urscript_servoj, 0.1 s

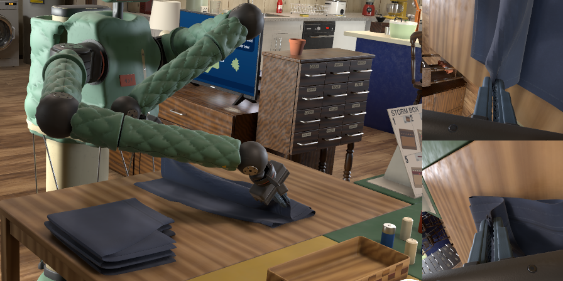R joints 85 49 -95 88 122 -48 37, 898 -209 63, 16 69 -71, -17 -69 -71, 6. L joints 113 -15 -113 107 -68 102 -81, 456 -203 104, 17 69 -71, -17 -69 -71, 4. Torso joints 572. Base. Camera 1677 -1735 694, -54 80 -27, 81 58 7
servoj([1.4896, 0.8624, -1.6586, 1.5394, 2.1214, -0.8453, 0.6427]) # right
rq_move(241) # right
servoj([1.9709, -0.2694, -1.9644, 1.8689, -1.1843, 1.7742, -1.4171]) # left
rq_move(245) # left
set_torso([0.572])
set_base([0.000, 0.000, 0.0000])

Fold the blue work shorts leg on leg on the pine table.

servoj([1.5148, 0.8435, -1.6715, 1.5394, 2.1241, -0.8399, 0.6666]) # right
rq_move(242) # right
servoj([2.0050, -0.2122, -1.9493, 1.9213, -1.1720, 1.7906, -1.4287]) # left
rq_move(244) # left
set_torso([0.574])
set_base([0.000, 0.000, -0.0003])
